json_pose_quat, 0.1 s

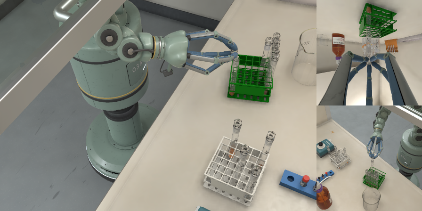R 509 -63 187, 77 58 -27, -17 60 78, 14, tips 0 -12 191, 11 -4 190, 8 11 191, -8 11 191, -14 -5 191. Camera 728 -779 894, -35 52 -78, 88 48 -7
{"arm": {"position": [0.509, -0.063, 0.187], "rotation": [0.422, 0.120, 0.789, 0.430], "gripper": 0.014, "thumb": [0.000, -0.012, 0.191], "index": [0.011, -0.004, 0.190], "middle": [0.008, 0.011, 0.191], "ring": [-0.008, 0.011, 0.191], "little": [-0.014, -0.005, 0.191]}}

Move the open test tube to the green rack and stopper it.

{"arm": {"position": [0.513, -0.061, 0.186], "rotation": [0.396, 0.124, 0.816, 0.403], "gripper": 0.000, "thumb": [0.000, -0.010, 0.190], "index": [0.007, -0.002, 0.189], "middle": [0.001, 0.005, 0.188], "ring": [-0.003, 0.004, 0.188], "little": [-0.004, 0.000, 0.187]}}
